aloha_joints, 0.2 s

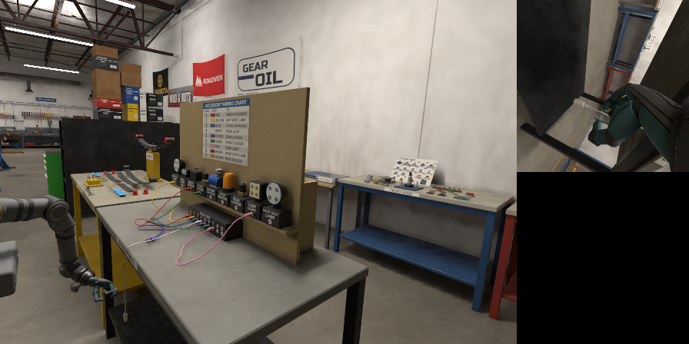R joints -28 92 10 79 -102 71 99, 446 71 650, 3 -83 -56, 100 3 0, 14, tips 14 21 91, 14 58 92, 5 37 62. Torso joints 582. Base. Camera 242 -1141 1383, 64 76 -15, 77 -64 4
[-0.492, 1.603, 0.182, 1.373, -1.785, 1.242, 1.736, 0.17, 0.014, 0.021, 0.091, 0.014, 0.058, 0.092, 0.005, 0.037, 0.062, 0.582, 0.000, 0.000, 0.000]

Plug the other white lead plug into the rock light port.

[-0.510, 1.646, 0.132, 1.350, -1.853, 1.218, 1.737, 0.23, 0.014, 0.018, 0.091, 0.014, 0.061, 0.092, 0.005, 0.036, 0.062, 0.582, 0.000, 0.000, 0.000]
